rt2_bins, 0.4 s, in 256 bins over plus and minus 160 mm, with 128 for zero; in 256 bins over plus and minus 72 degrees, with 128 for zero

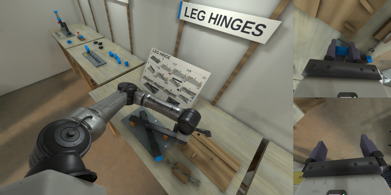R 303 -363 260, 0 0 -100, 0 -100 0, 94. L 448 227 52, 2 -2 -100, -72 -69 0, 33. Base. Head 68 49. Camera 192 70 646, 25 61 -76, 93 -37 0

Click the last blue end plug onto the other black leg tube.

0 128 128 128 128 128 128 0 136 120 128 128 128 128 255 128 128 128 128 128
